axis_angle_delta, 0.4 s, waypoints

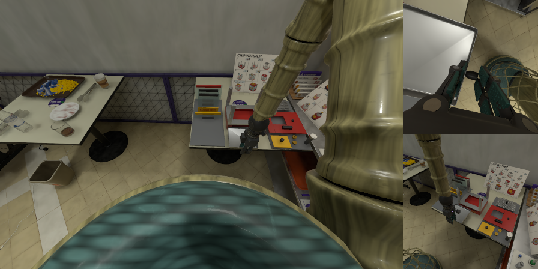R 519 -244 82, -1 1 -100, -100 2 1, 29. Base. Camera 123 0 767, 58 1 -81, 1 -100 0

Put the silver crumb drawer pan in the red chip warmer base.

position: 1.0 -3.9 -0.4; rotation: -0.20 -0.06 -0.98 1.8; gripper: 0.0
base: 0.0 0.0 0.0
